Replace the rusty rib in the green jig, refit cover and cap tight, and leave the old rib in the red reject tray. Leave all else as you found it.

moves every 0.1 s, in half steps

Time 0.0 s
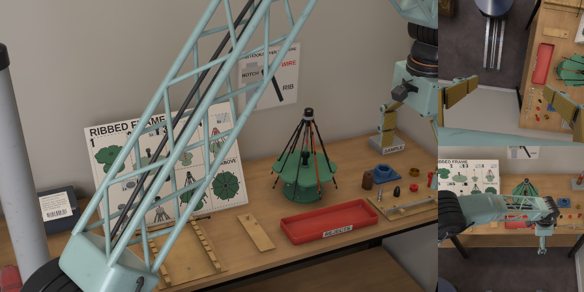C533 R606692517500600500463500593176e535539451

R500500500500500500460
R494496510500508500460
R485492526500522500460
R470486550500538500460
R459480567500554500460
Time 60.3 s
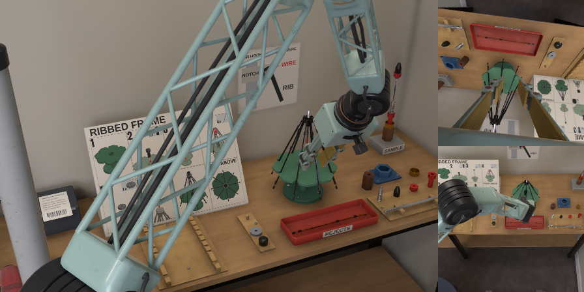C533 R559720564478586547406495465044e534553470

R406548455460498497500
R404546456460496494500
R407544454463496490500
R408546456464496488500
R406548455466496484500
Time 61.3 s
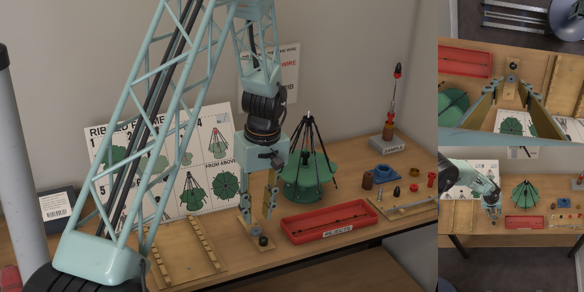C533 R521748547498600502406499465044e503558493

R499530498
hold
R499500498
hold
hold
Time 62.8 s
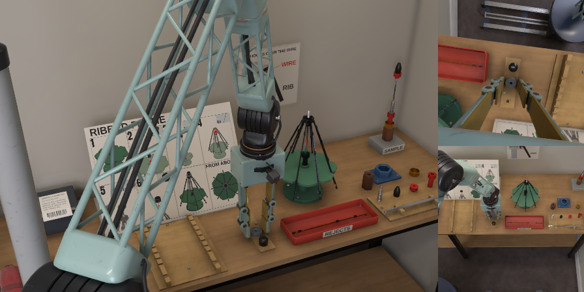C533 R521758547500600500406500465038e502567500

R500500500500500500460
R500500500500500500468
hold
hold
hold
hold
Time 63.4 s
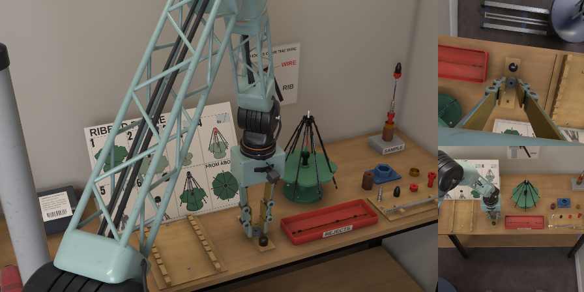C533 R521758547500600500406500465032e502567500

R500472500
R500442500
R506408506500502500500
R512398514498504501500
R521394527496508502500
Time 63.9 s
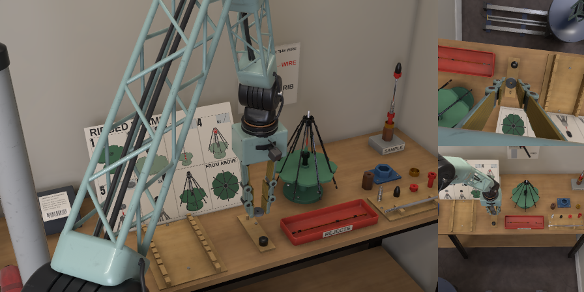C533 R522739549500600501406501467032e500555492

R530396539498510501500
R534402547498512501500
R537404548498512501500
R538404550500512500500
R539404552499512498500
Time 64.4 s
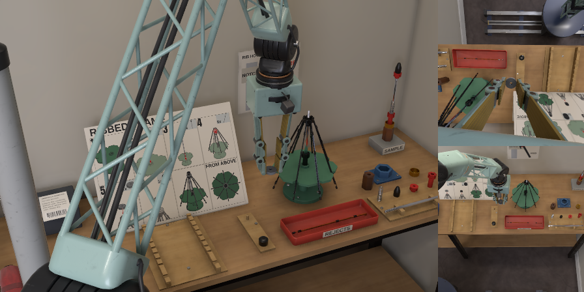C533 R531714560499600500403499477032e499546484

R538402550499512498500
R539402552500512500500
R543410554500512500500
R548418560500514500500
R555434573502514499500
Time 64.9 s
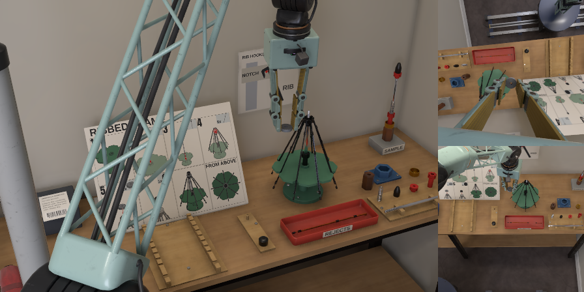C533 R542690574499600499401499488032e501544482

R561450581502514499500
R568472589502514499500
R569490586502512499500
R556510570504510498500
R537522548
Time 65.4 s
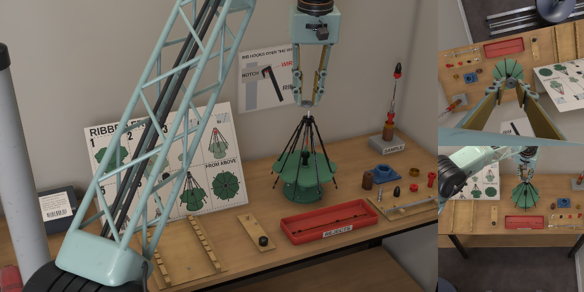C533 R557685593498600498400498499032e510561493

R519524526504502495500
R507518510
R501510502
hold
hold
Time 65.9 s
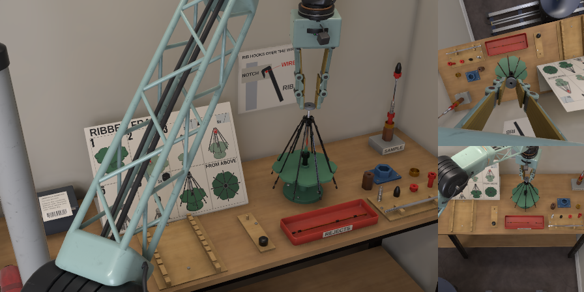C533 R559688595500600500400500499032e510564495

hold
R500502500
hold
hold
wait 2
R500504500500494500500
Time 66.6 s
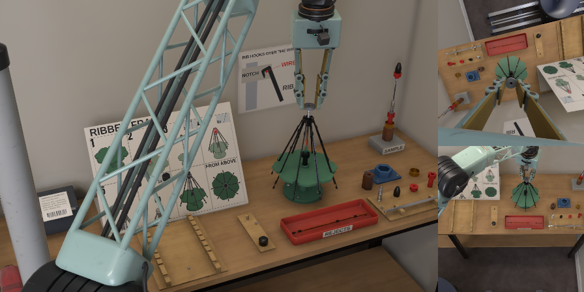C533 R559689595500600500400500499032e511564495

R499510503500488500500
R499512503500478500500
R500512500500468500500
R500508500500464500500
R500508500500464500500
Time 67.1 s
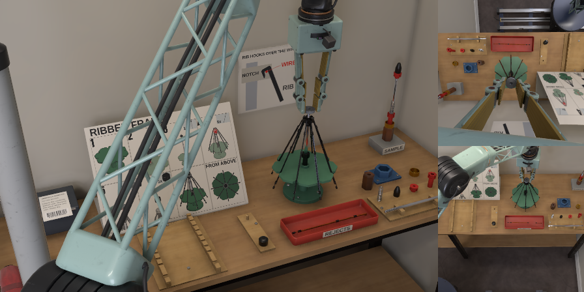C533 R559691596500600500403500478032e511566496

R500508500500474500500
R500508500500486500500
R500508500
R500510500
R500512500
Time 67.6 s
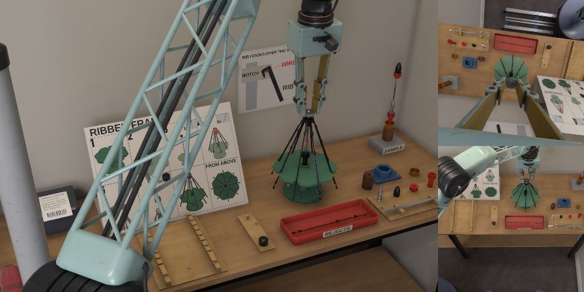C533 R559694595500600500406500465032e511566496

R501512502
R500512500
R500512500
hold
R500504500
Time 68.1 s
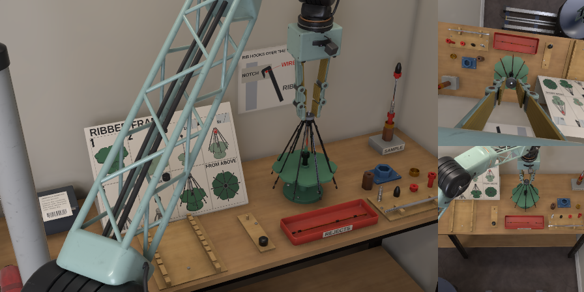C533 R559696596500600500406500466032e511568497

hold
hold
R500502500500500500512
hold
hold
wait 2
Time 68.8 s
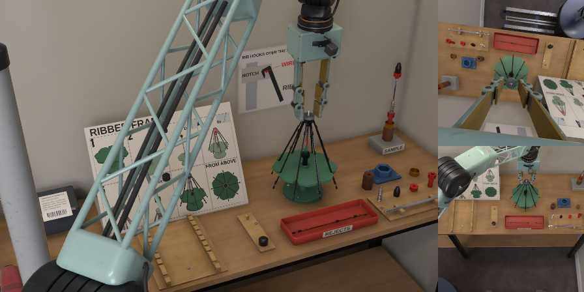C533 R559696596500600500406500466044e511568497

hold
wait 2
R500476500
R499454498
R493440488500496500500
R486448474500492500500
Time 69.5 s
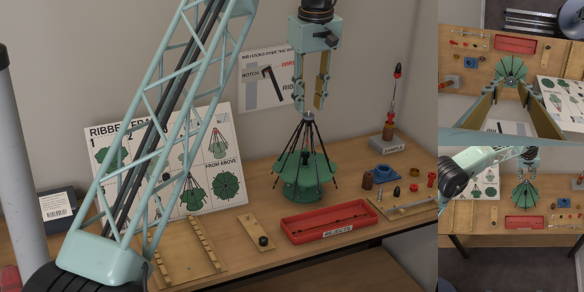C533 R558689595500600500406500465044e510564494

R468474445498486501500
R455498420498480501500
R447520406498476501500
R447532406498474501500
R450546411498474501500
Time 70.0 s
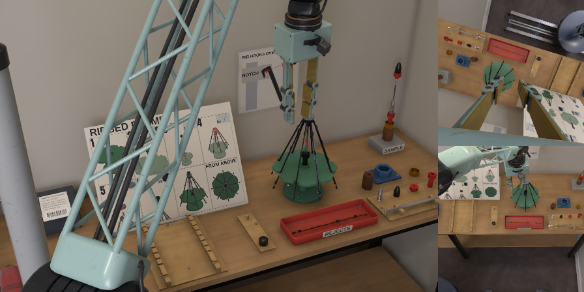C533 R547689576501600501414501449044e503546482

R456560417496474502500
R459572424496474502500
R463580431496476502500
R462584434496476502500
R465584435496476502500
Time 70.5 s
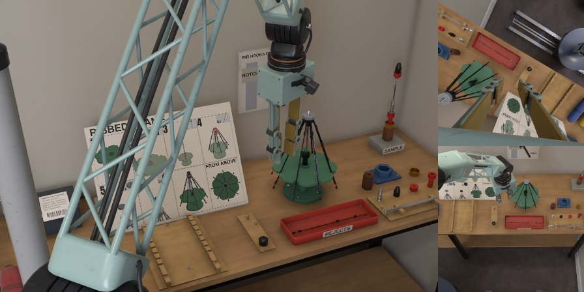C533 R538706558501600501427501432044e501542479

R465584435498476501500
R465584435498476501500
R463584436498476501500
R466588441498476501500
R473594453498476501500
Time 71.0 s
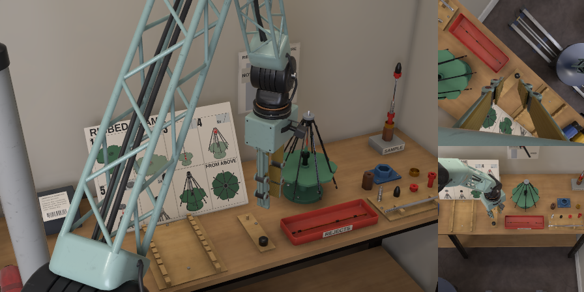C533 R528731540500600500445501416044e502546483

R482596466498476501500
R491582482498480501500
R497560495500486500500
R500530500
hold
